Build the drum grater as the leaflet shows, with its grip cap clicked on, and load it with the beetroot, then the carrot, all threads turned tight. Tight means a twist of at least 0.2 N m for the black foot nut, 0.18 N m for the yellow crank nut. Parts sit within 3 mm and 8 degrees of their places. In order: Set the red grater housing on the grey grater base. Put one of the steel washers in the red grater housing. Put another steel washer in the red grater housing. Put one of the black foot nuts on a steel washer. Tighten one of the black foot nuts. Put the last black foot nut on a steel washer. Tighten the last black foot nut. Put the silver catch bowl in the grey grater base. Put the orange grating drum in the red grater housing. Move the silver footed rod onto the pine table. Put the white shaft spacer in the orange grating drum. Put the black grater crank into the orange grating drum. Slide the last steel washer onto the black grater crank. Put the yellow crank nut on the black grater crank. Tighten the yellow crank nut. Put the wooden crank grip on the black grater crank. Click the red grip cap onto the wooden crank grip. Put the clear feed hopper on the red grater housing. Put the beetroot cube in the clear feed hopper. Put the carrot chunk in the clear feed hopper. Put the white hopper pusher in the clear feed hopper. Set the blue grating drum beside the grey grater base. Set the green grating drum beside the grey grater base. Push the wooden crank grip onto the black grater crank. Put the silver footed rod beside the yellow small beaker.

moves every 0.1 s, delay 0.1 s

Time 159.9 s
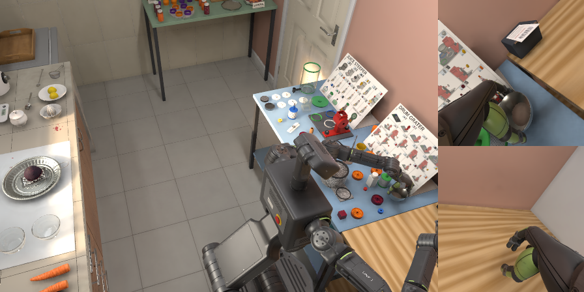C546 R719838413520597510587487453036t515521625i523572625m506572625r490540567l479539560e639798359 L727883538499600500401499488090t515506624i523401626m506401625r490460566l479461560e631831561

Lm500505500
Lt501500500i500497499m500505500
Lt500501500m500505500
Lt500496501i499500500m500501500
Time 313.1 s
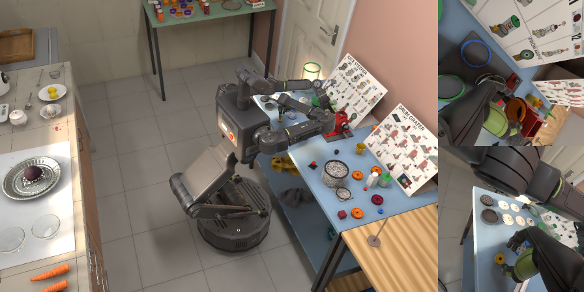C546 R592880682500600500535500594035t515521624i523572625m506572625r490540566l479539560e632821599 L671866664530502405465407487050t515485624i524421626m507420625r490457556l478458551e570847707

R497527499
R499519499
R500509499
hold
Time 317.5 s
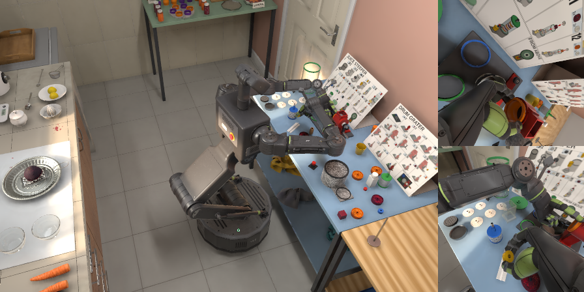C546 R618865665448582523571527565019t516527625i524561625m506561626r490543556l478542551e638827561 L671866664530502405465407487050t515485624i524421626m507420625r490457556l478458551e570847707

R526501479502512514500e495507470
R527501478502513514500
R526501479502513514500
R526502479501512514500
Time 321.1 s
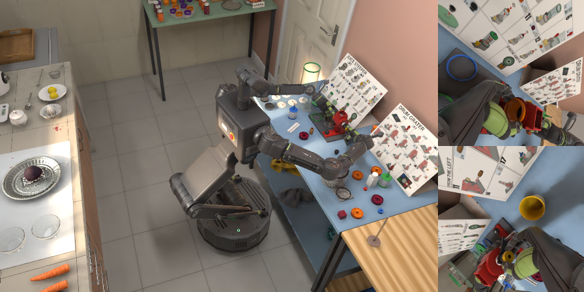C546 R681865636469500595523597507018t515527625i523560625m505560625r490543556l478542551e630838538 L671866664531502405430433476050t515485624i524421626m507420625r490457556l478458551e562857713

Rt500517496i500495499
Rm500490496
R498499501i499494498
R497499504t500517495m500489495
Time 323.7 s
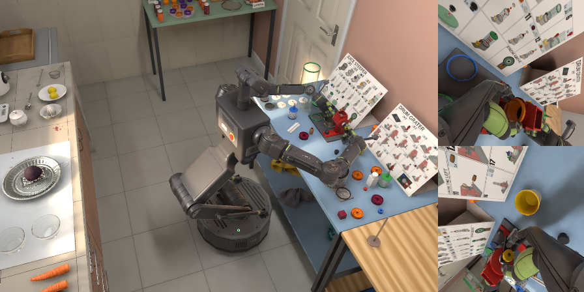C546 R680864637485494599525596509035t515522625i524572626m506572625r490540566l478539559e627837531 L671866664531502405430433476050t515485624i524421626m507420625r490457556l478458551e562857713

R476492493
R479484492
R488475495i500497499
R504470500
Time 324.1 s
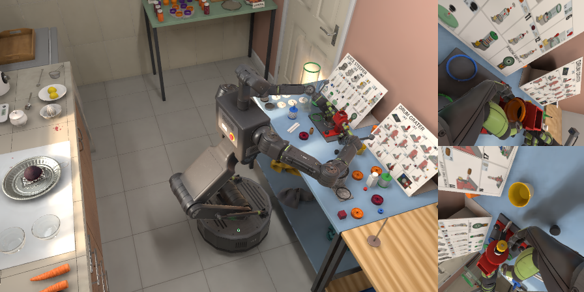C546 R673860634485495599525597509036t515522625i524574626m506572625r490540566l478539559e623834525 L671866664531502405430433476050t515485624i524421626m507420625r490457556l478458551e562857713

R517472505i500497499
R525488509500499500500i500499500
R527504511i500500501
R520517509
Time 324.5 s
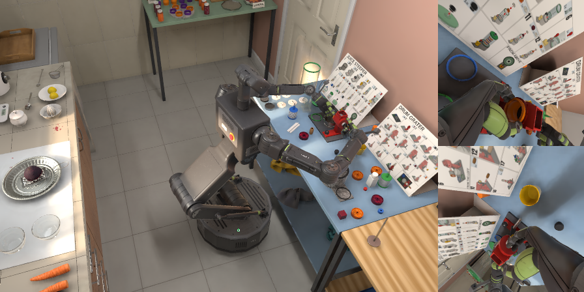C546 R680852636485495599525596509033t515522625i524570625m506570624r490540566l478539559e628834532 L671866664531502405430433476050t515485624i524421626m507420625r490457556l478458551e562857713

R507525506
R491526501m500504502
R479522496
R471511492
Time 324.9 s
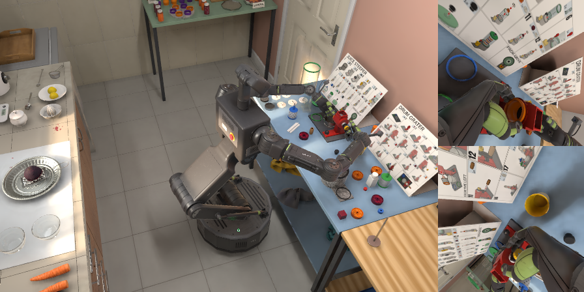C546 R683862638485494599525596509035t515522625i524571626m507573626r490540566l478539559e628838532 L671866664531502405430433476050t515485624i524421626m507420625r490457556l478458551e562857713

R470497491
R477485492m500499499
R488475495i499497499
R503470500i499496499e503489503
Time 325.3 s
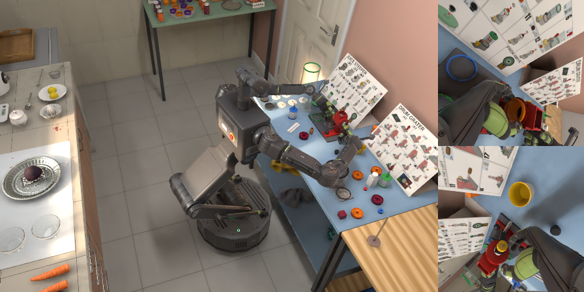C546 R672860634485495599525597509036t515522625i524574626m506572626r490540566l478539559e623835525 L671866664531502405430433476050t515485624i524421626m507420625r490457556l478458551e562857713

R517472505m500499500e509490512
R525488509i500499500
R528505510i500501500
R520517509m500501500
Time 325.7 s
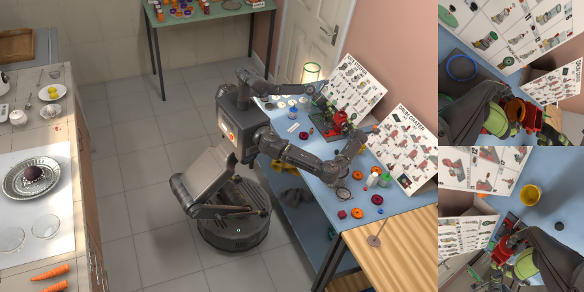C546 R680852636485495599525596509033t515522625i523570625m506569625r490540566l478539559e628834532 L671866664531502405430433476050t515485624i524421626m507420625r490457556l478458551e562857713

R507525507m500503501
R491525501m500504501
R481522496m500504501
R483514496
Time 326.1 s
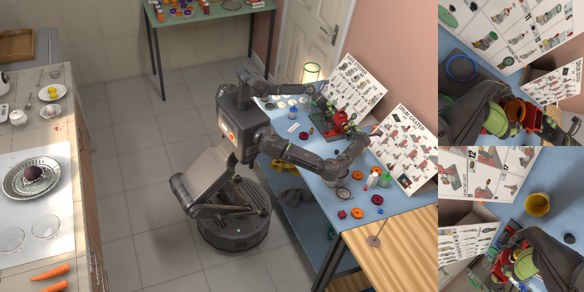C546 R683862638485494599525596509035t515522625i523571625m507573626r490540566l478539559e628837533 L671866664531502405430433476050t515485624i524421626m507420625r490457556l478458551e562857713

R493505498
R499501500m500499500
hold
hold
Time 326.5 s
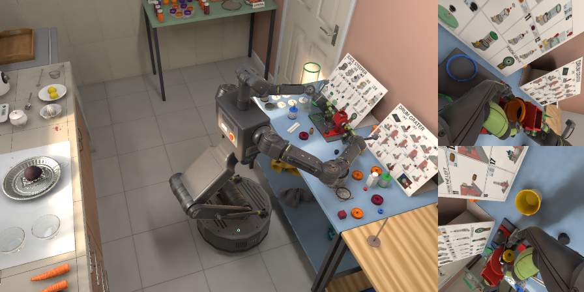C546 R680865637485494599525596509035t515522625i523571625m507572626r490540566l478539559e627838532 L671866664531502405430433476050t515485624i524421626m507420625r490457556l478458551e562857713

hold
R498497500
R496495499
R486493496
R477491493
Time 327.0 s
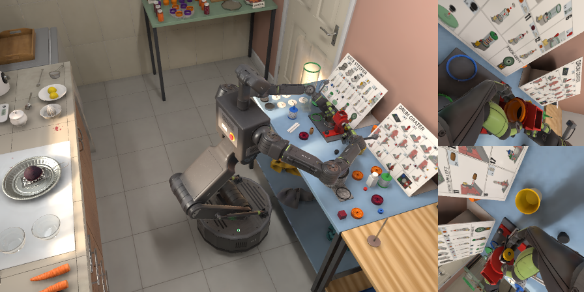C546 R678864636485495599525597509035t515522625i523573626m507572626r490540566l478539559e626837530 L671866664531502405430433476050t515485624i524421626m507420625r490457556l478458551e562857713

R479484493
R488476496i500496500
R504471500i501496500
R517472504i501496500
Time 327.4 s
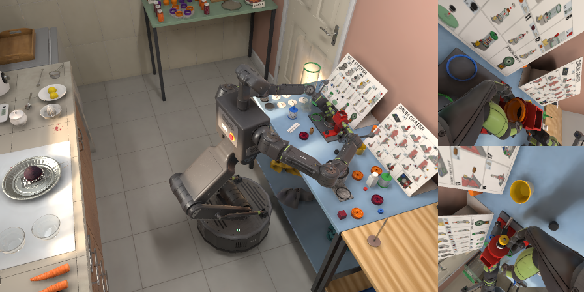C546 R673855634485495599525596509035t515522625i524571626m507572626r490540566l478539559e624834526 L671866664531502405430433476050t515485624i524421626m507420625r490457556l478458551e562857713

R525488509i500499500
R527505511 Lt503464490i499518496m498519494
R519517509i500501500
R506524507i500501500e504506509
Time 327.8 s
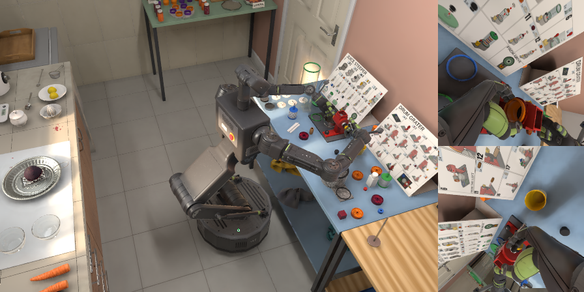C546 R684855638485495599525596509033t515522625i524570626m507569625r490540566l478539559e629836534 L671866664531502405430433476049t515486624i524421625m505421625r490457556l478458551e562857713

R491525501e498505497
R480521496m499503500
R471512492 Li498518497m501518495
R470497491
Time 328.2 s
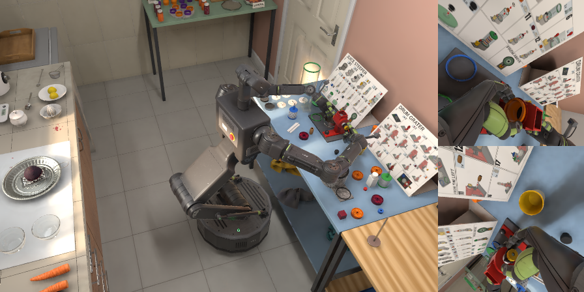C546 R678863637485494599525596509036t515522625i524572626m506573625r490540566l478539559e626837530 L671866664531502405430433476049t515485624i525421625m505421625r490457556l478458551e562857713

R477486492m500499500
R487475495i499495499m500499500
R503470500i499494499
R517472504m500499500
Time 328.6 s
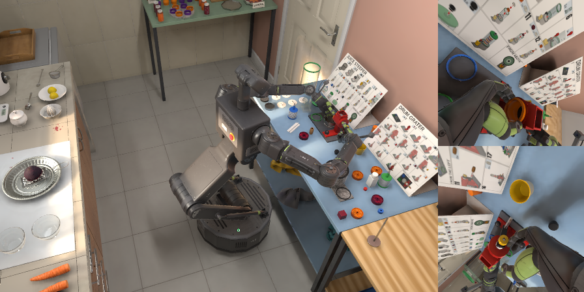C546 R673855634485494599525596509035t515522625i523571625m506572625r490540566l478539559e624834526 L671866664531502405430433476049t515485624i525421625m505421625r490457556l478458551e562857713

R525489509i500499500
R528504511i500501500
R519517509
R507524507m500504501
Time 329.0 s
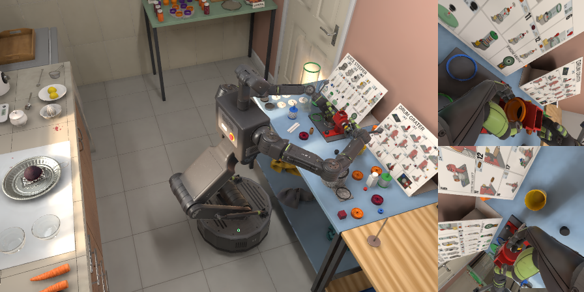C546 R684855638485495599525596509032t515522625i523571625m506567624r490540566l478539559e629835534 L671866664531502405430433476049t515485624i525421625m505421625r490457556l478458551e562857713

R491526502
R480522497m500505501
R470512492m500503501
R470496491
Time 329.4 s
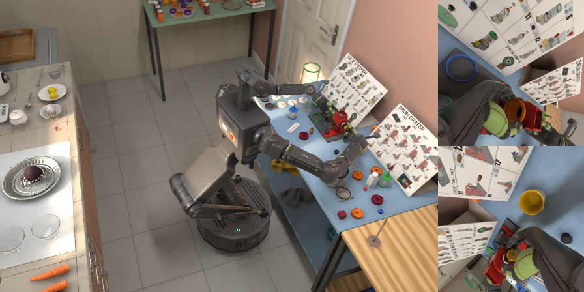C546 R678863637485494599525596509036t515522625i524572626m506573626r490540566l478539559e626838530 L671866664531502405430433476049t516485624i525421625m505421625r490457556l478458551e562857713

R477485492i500499500m500499500
R487476495m500498500
R503470500i500493499e503489503
R517471504i500493499
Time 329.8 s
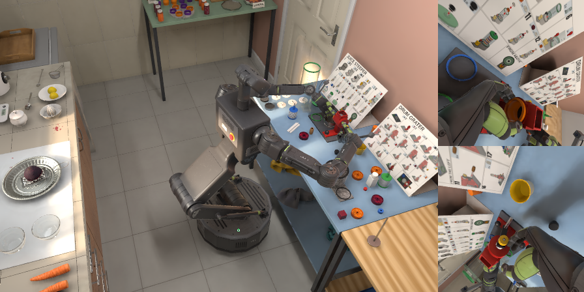C546 R673855634485494599525596509035t515522625i523572626m507572626r490540566l478539559e624834526 L671866664531502405430433476049t515485624i525421625m505421625r490457556l478458551e562857713

R526488509i500498500 Li496519496m501518495
R527506511i500501500
R519518509
R507524507
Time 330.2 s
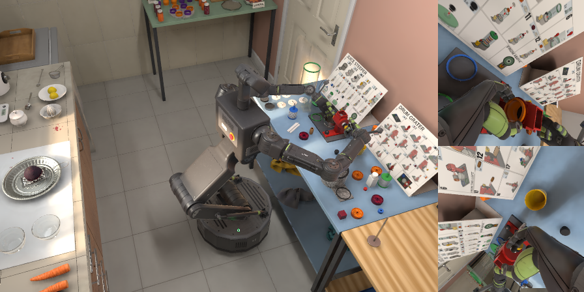C546 R684855638485494599525596509032t515522625i524571625m507568625r490540566l478539559e629835534 L671866664531502405430433476050t515486624i524421625m506421625r490457556l478458551e562857713

R491525501m499505500
R480521496m499504500
R471510492
R470497491m499499500
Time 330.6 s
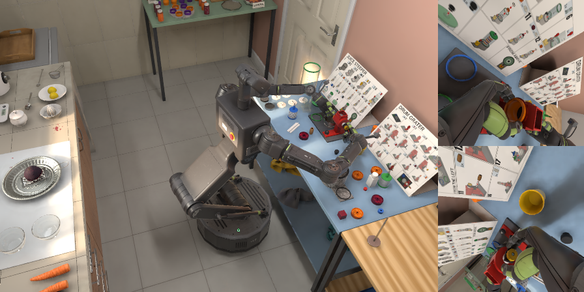C546 R678863637485494599525596509036t515522625i524572625m506574625r490540566l478539559e626838530 L671866664531502405430433476050t516486624i524421625m506421625r490457556l478458551e562857713

R477485492m500498500
R488475495
R503470500i500495500
R517472504i500495500
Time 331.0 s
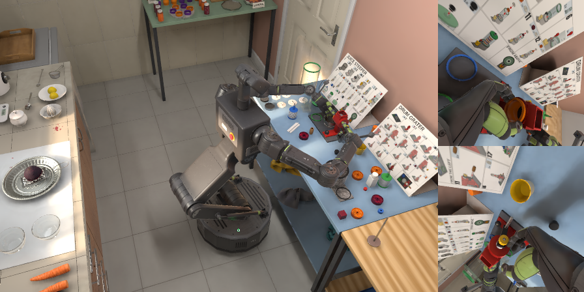C546 R673855635485494599525596509035t515522625i523571625m506572625r490540566l478539559e624835526 L671866664531502405430433476050t516486624i524421625m506421625r490457556l478458551e562857713

R525489509i500499500e514497521
R527505511i500501500
R519517509
R507524507 Lt501463490
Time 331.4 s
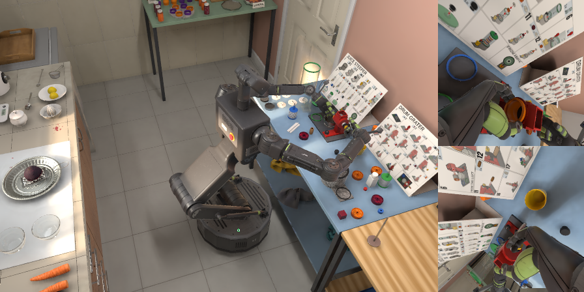C546 R684855638485495599525596509032t515522625i524571625m506567624r490540566l478539559e629835534 L671866664531502405430433476050t516486624i524421625m506421625r490457556l478458551e562857713

R491526502m500505502
R479522497m500505502
R470512493m499504501
R470496491m499500500
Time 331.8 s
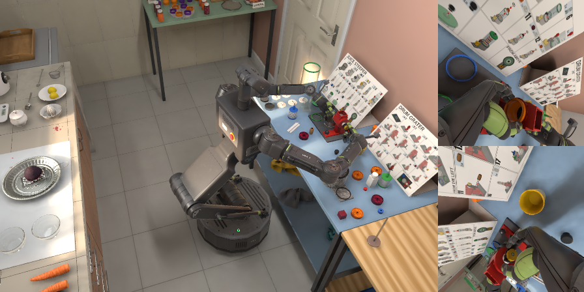C546 R678863637485494599525596509036t515522625i524573626m506573626r490540566l478539559e626838530 L671866664531502405430433476050t514486624i524421625m506420625r490457556l478458551e562857713

R477485492m500499499
R488476495i499495499m500498499
R503471500i500494499
R517472504i500494499
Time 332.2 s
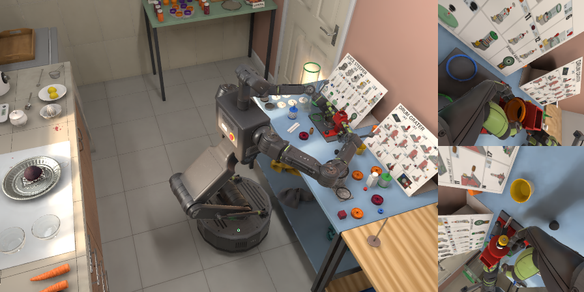C546 R673855635485494599525596509035t515522625i523571625m506572625r490540566l478539559e624835526 L671866664531502405430433476050t514486624i524421625m506420625r490457556l478458551e562857713

R525487509i500499500
R527504511i500501500
R519517509e510507519
R507524507e505506510
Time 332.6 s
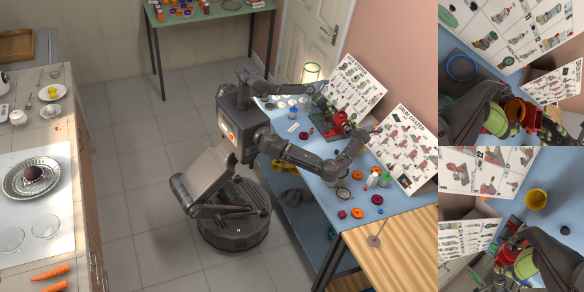C546 R684855638485494599525596509032t515522625i524571625m506568624r490540566l478539559e629836534 L671866664531502405430433476050t514486624i524421625m506421625r490457556l478458551e562857713

R492526502m500505502e498508498
R479522497m500505502e492507487
R470511492m499503501
R469498491
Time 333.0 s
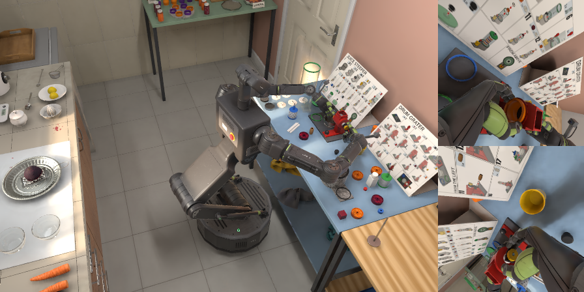C546 R678863637485494599525596509036t515522625i524572625m506573626r490540566l478539559e626837530 L671866664531502405430433476050t514486624i524421625m506420625r490457556l478458551e562857713

R478485492m500499499
R488476495m500498500
R503470500i500495500m500498500
R517471504m500499500
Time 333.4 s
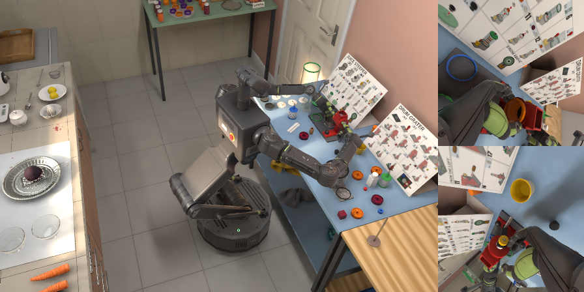C546 R673855635485494599525596509035t515522625i523571625m506572626r490540566l478539559e624834526 L671866664531502405430433476050t514486624i524421625m506420625r490457556l478458551e562857713

R525488509i500499500
R527505511i500501500
R519517509
R507524507 Lt504463490
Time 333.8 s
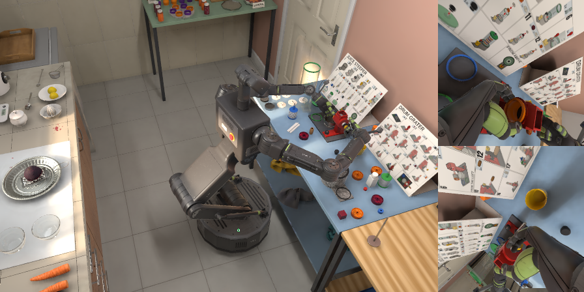C546 R684855638485494599525596509032t515522625i524571625m506568624r490540566l478539559e629836535 L671866664531502405430433476050t514486624i524421625m506421625r490457556l478458551e562857713

R491526501m500505501
R481523497m500505501
R483515497m499503501
R493505498m499500500
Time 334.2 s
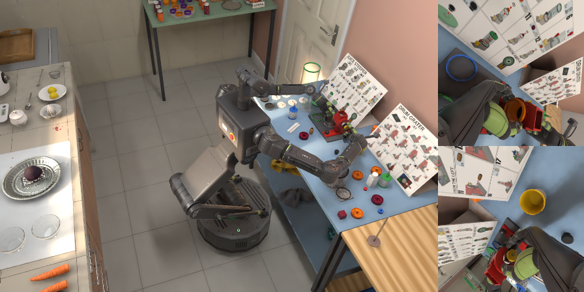C546 R680864638485494599525596509035t515522625i524571625m506573626r490540566l478539559e627839532 L671866664531502405430433476050t515486624i524421625m506421625r490457556l478458551e562857713

Rm500499500
R499500500m500498499
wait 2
R498498500
R496496499
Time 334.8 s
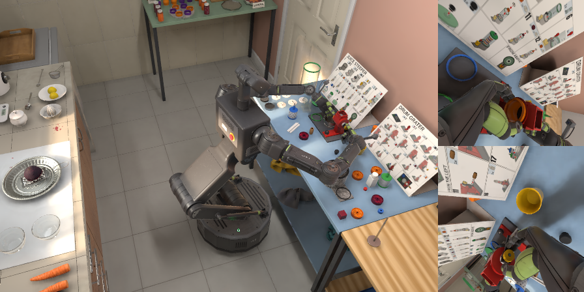C546 R680865638485494599525596509034t515522625i524571625m506572625r490540566l478539559e627839532 L671866664531502405430433476050t515486624i524421625m506421625r490457556l478458551e562857713

R486494496
R477491493
R478484493
R488475495
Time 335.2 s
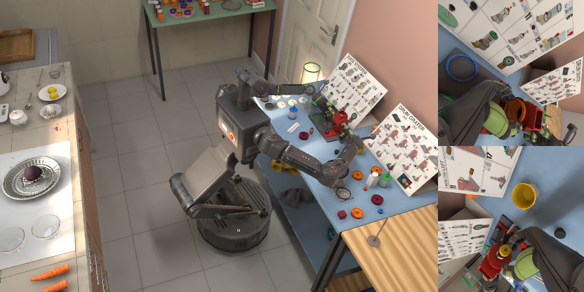C546 R673862636485495599524597509036t515522625i524574626m506572625r490540566l478539559e624837526 L671866664531502405430433476050t515486624i524421625m506421625r490457556l478458551e562857713

R504471500i500496499e503489503
R517473504i500497499
R525488509i500499500
R526505511i500501500
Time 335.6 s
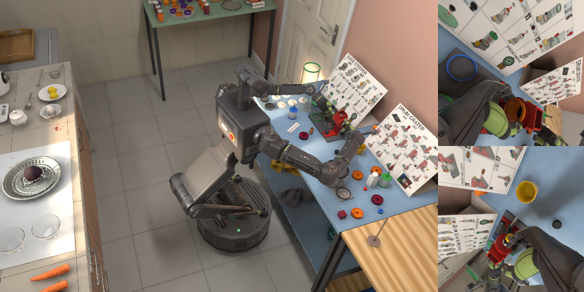C546 R677852636485495599525596509034t515522625i524570625m506572625r490540566l478539559e627834530 L671866664531502405430433476050t515486624i524421625m506421625r490457556l478458551e562857713

R518517509
R507524506i500501500
R492526501m500505502
R479522497
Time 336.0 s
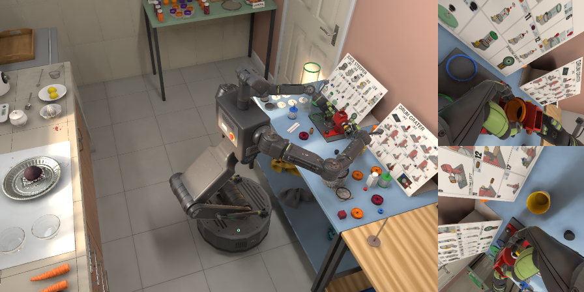C546 R684859639485494599525596509033t515522625i524571625m507568624r490540566l478539559e629838535 L671866664531502405430433476050t516486624i524421625m506421625r490457556l478458551e562856713

R469512493m499504501 Lt501463490m500517496
R469497491m499499500
R477486492m500498500
R488476495i499495500
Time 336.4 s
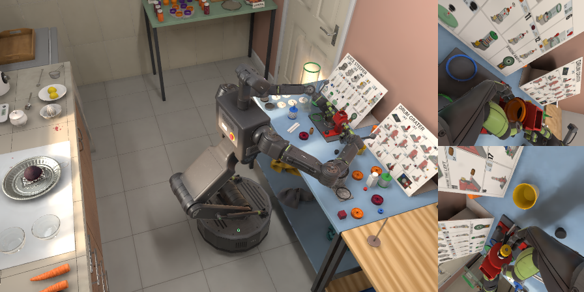C546 R673862636485494599525596509037t515522625i524575626m506573626r490540566l478539559e624837526 L671866664531502405430433476050t515486624i524421625m506420625r490457556l478458551e562857713

R504471500i500495500m500499499
R516473504
R525488509i500499500e513497520
R527504511i500501500
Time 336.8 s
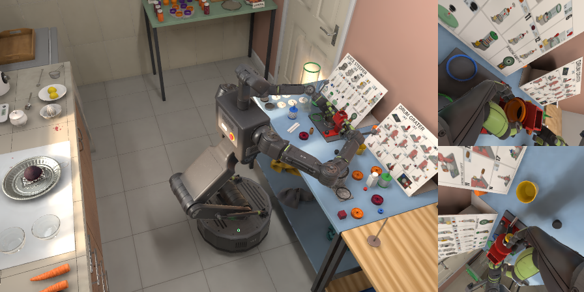C546 R677852636485494599525596509034t515522625i524570626m506572625r490540566l478539559e627834530 L671866664531502405430433476050t515486624i524421625m506420625r490457556l478458551e562857713

R519517509
R507524506
R491526502m500504502
R481523498m500505502
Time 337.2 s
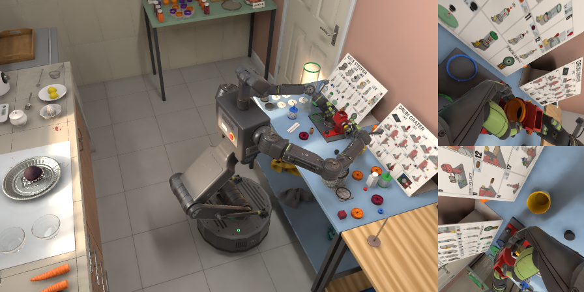C546 R684859639485494599525596509033t515522625i524571626m507569624r490540566l478539559e629837535 L671866664531502405430433476050t515486624i524421625m506420625r490457556l478458551e562857713

R482516497
R492506498
Rm500498500
R499500500m500498499
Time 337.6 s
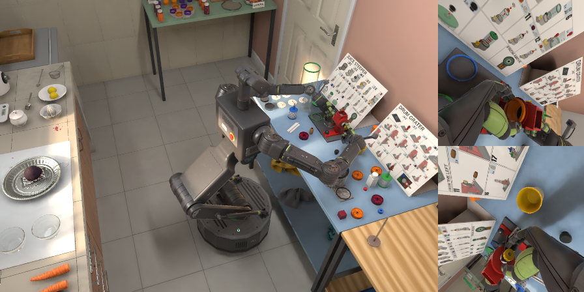C546 R679865638485494599525596509035t515522625i524571626m506573626r490540566l478539559e627839532 L671866664531502405430433476050t514486624i524421625m506420625r490457556l478458551e562857713

hold
hold
R499499500t500506500i500494500m500495500
R499499501
Rt500506500i500494500m500495500
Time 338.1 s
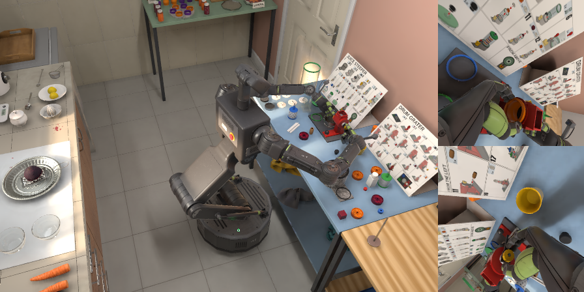C546 R680865638485494599525596509026t515526625i524566626m506568625r490540566l478539559e627839532 L671866664531502405430433476050t514486624i524421625m506420625r490457556l478458551e562857713

Rt500506500i500494500m500495500
Rt500505500i500494500m500495500
Rt500502499i500498499m500499499
Rt502514495i498493497m499494497r500500499l501500499 Lt504463490m500518495
R499498501500500502500t503527489i497487495m499488494r500500497l501500497
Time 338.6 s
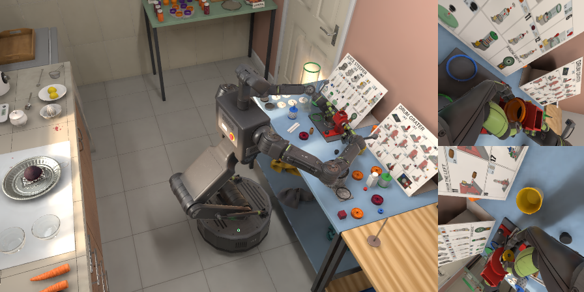C546 R680865638485494599525596509021t515529625i524563626m506565625r490540566l478539559e627839532 L671866664531502405430433476050t514486624i524421625m506420625r490457556l478458551e562857713

R499498500497500511500t504534485i497483494m499484493
R499498500493500521500r500500497l501501497
R499498500491500526500i498483493m500484493r500500497l501501498
R499498500492500525500l501501498
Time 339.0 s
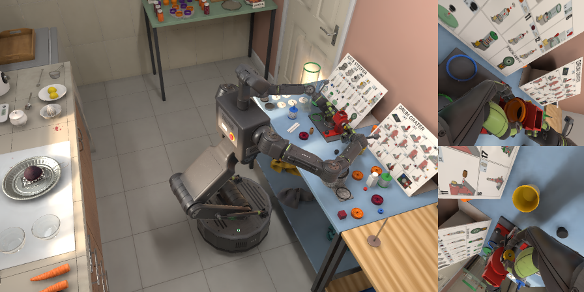C546 R680865639485498599504600502017t514531624i524562625m505564625r490540562l479540556e630837538 L671866664531502405430433476050t515486624i524421625m506420625r490457556l478458551e562857713

R499498500495500515500t504529488i497485494m500485494r500500497l500500498
Rt504522492i497489497m499488496l500500498
Rt505522492i497489496r500501497l500500498
Rt506523492l500501498
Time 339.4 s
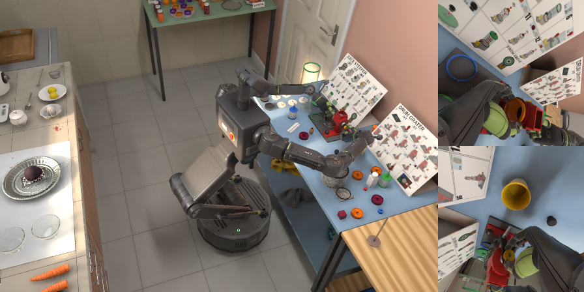C546 R680865638485502599485599496017t513531624i524562625m506565625r490540559l479540553e632836541 L671866664531502405430433476050t515486624i524421625m506421625r490457556l478458551e562857713

R499499500500500502500m500488495r500501498
R499499500497500511500
R499498500493500521500
R500498500492500526500r500501499l500501499
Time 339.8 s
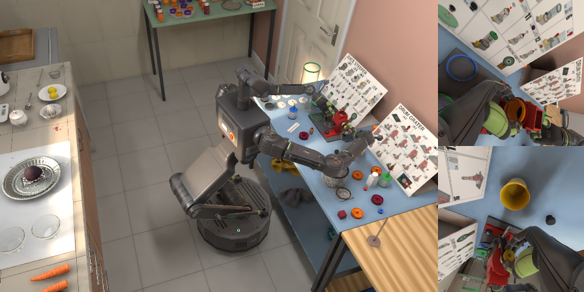C546 R680865638485503599475596493017t514531624i524562625m506564625r490541557l478541552e634836545 L671866664531502405430433476050t515486624i524421625m506421625r490457556l478458551e562857713

R500498500492500525500
R499498500495500515500t504525491i497487496m500488495r500501499
R499498500498500505500t505528489i497486495m500486494r499501499
Rt505527489m500487494
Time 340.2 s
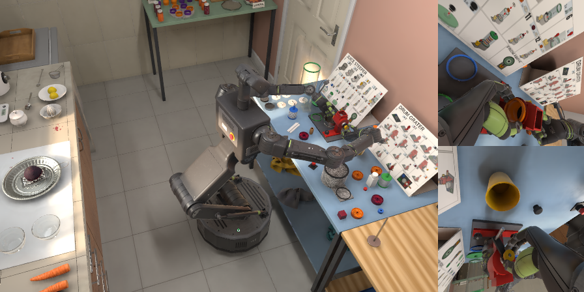C546 R680865639483509598449584484017t514531624i524562625m506564625r490542556l478542551e636835554 L671866664531502405430433476050t515486624i524421625m506421625r490457556l478458551e562857713

Rt504523491i498488495m500489495
R499499499500500501500
R499498499498500506500t504523492i498488496
R499498500497500511500t505524491i497487496m500487495
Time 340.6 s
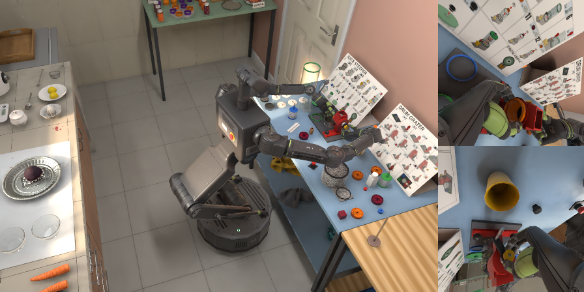C546 R680865639483509598447583483017t514531624i524562625m506565625r489543556l478542551e636835556 L671866664531502405430433476050t515486624i524421625m506421625r490457556l478458551e562857713

R499499500497500509500t505528489i497485495m499486494
Rt504523492i497487496m499488495
hold
hold
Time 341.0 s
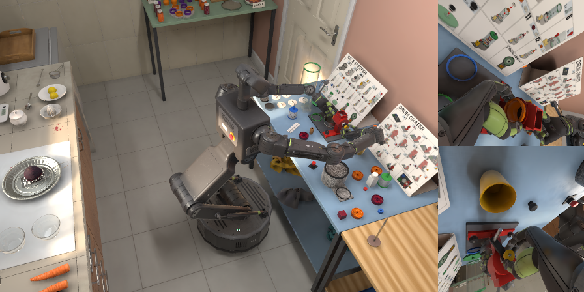C546 R680865639482510598439577480017t514531624i524562625m505564625r489543556l478542551e637835559 L671866664531502405430433476050t515486624i524421625m506421625r490457556l478458551e562857713

Rt502512497i499493498m500494498
Rt500501500i501500500m501500500
Rt500498500i500502500m500502500
Rt500497500i500504500m500504500
R499498500t501493500i500508500m500508500r500499502l500499501
Rt501493500i500508500r500498506l501497503
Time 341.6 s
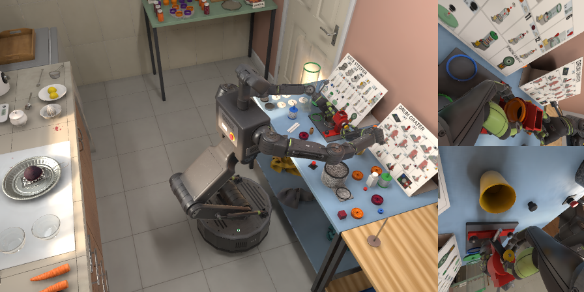C546 R680865638482510598439577480024t514527624i524566626m505568625r489543556l478542551e637835559 L671866664531502405430433476050t515486624i524421625m506421625r490457556l478458551e562857713

Rt501496500i500505500m501502500r500499504l500499504
Ri500501500r500499503l501499503
Rr500499505l501499505
hold
